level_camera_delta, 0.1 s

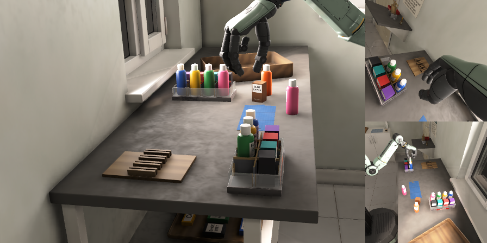R 146 260 1103, 0 100 0, -97 0 -25, 28, tips 19 32 148, 30 80 150, 8 80 150, -13 48 79. Base. Camera 482, -2 34 94, 100 6 0

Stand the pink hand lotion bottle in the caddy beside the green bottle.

R502490525500513500502t500500500i500501500m500500499r500500499 B500500500
